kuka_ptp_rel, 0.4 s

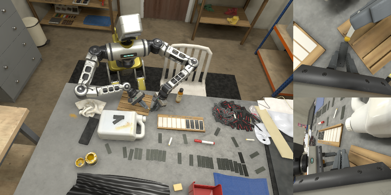R joints 75 29 -96 122 25 -56 116, 422 57 770, 56 57 -61, 13 -78 -61, 1. L joints 74 52 -87 113 -97 66 -17, 411 136 715, 8 -33 -94, -97 -23 0, 24. Torso joints 242. Base. Camera 1090 -158 1848, -56 18 -81, 25 97 4

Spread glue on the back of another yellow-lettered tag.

R: GRIP(0.2)
L: PTP_REL {A1 0.22, A2 0.50, A3 0.26, A4 -0.17, A5 0.80, A6 0.34, A7 -1.27}
L: GRIP(0.0)
